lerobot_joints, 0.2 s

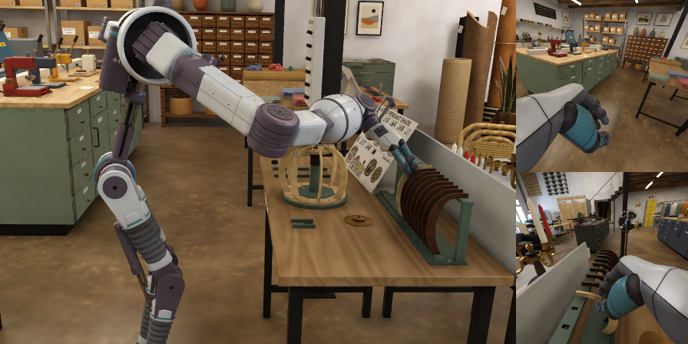R joints 65 52 -56 97 14 -107 146, 759 -502 997, 53 -25 -81, -31 -95 9, 1, tips 22 50 153, 31 71 155, 7 72 155. L joints 95 107 -101 130 28 -91 162, 403 721 1061, 52 33 -79, 47 -88 -5, 14, tips 22 -41 153, 34 -75 155, 9 -75 154. Torso joints 531. Base. Camera -136 -1840 1437, 28 92 -29, 96 -28 2
{"right_j1.pos": 64.5, "right_j2.pos": 52.1, "right_j3.pos": -56.4, "right_j4.pos": 96.7, "right_j5.pos": 14.0, "right_j6.pos": -107.4, "right_j7.pos": 146.2, "right_grip.pos": 1, "right_thumb_x.pos": 21.8, "right_thumb_y.pos": 50.1, "right_thumb_z.pos": 152.6, "right_index_x.pos": 30.6, "right_index_y.pos": 70.6, "right_index_z.pos": 154.8, "right_middle_x.pos": 7.3, "right_middle_y.pos": 71.9, "right_middle_z.pos": 154.6, "left_j1.pos": 95.1, "left_j2.pos": 106.8, "left_j3.pos": -100.5, "left_j4.pos": 129.7, "left_j5.pos": 28.3, "left_j6.pos": -91.1, "left_j7.pos": 162.3, "left_grip.pos": 11, "left_thumb_x.pos": 21.6, "left_thumb_y.pos": -40.8, "left_thumb_z.pos": 153.0, "left_index_x.pos": 33.7, "left_index_y.pos": -74.8, "left_index_z.pos": 154.8, "left_middle_x.pos": 8.6, "left_middle_y.pos": -74.9, "left_middle_z.pos": 154.3, "t1.pos": 530.7, "forward.pos": 0.0, "left.pos": 0.0, "turn_left.pos": 0.0}

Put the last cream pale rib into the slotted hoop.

{"right_j1.pos": 64.7, "right_j2.pos": 52.2, "right_j3.pos": -56.3, "right_j4.pos": 96.8, "right_j5.pos": 14.0, "right_j6.pos": -107.5, "right_j7.pos": 146.0, "right_grip.pos": 0, "right_thumb_x.pos": 21.8, "right_thumb_y.pos": 58.6, "right_thumb_z.pos": 149.6, "right_index_x.pos": 29.7, "right_index_y.pos": 63.3, "right_index_z.pos": 152.4, "right_middle_x.pos": 7.2, "right_middle_y.pos": 71.5, "right_middle_z.pos": 154.2, "left_j1.pos": 95.1, "left_j2.pos": 106.8, "left_j3.pos": -100.5, "left_j4.pos": 129.7, "left_j5.pos": 28.3, "left_j6.pos": -91.0, "left_j7.pos": 162.3, "left_grip.pos": 11, "left_thumb_x.pos": 21.7, "left_thumb_y.pos": -40.9, "left_thumb_z.pos": 153.0, "left_index_x.pos": 33.1, "left_index_y.pos": -74.8, "left_index_z.pos": 154.9, "left_middle_x.pos": 8.4, "left_middle_y.pos": -74.2, "left_middle_z.pos": 154.2, "t1.pos": 530.8, "forward.pos": 0.0, "left.pos": -0.1, "turn_left.pos": 0.0}
